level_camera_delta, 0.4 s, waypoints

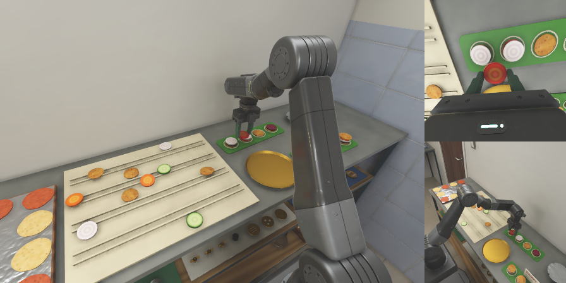R 156 524 768, 0 100 0, 87 0 49, 53. Base. Camera 601, 2 60 80, 100 -3 0

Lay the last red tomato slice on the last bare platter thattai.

R566509571501500500499
